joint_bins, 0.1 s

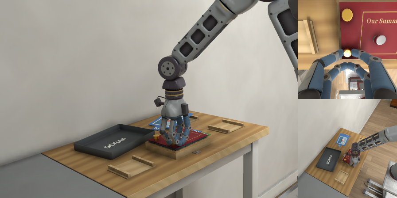R joints -20 18 116 0 46 109, 734 157 57, 0 0 -100, 2 -100 0, 15, tips 19 -15 146, 18 16 146, -18 5 143, -18 -6 143. Torso joints 374. Base. Camera -68 998 492, 72 -65 -24, -68 -73 -6

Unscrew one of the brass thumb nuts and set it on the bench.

130 128 128 128 128 81 0 128 128 128 128 128 128 128 128 128 128 128 128 128 128 128 128
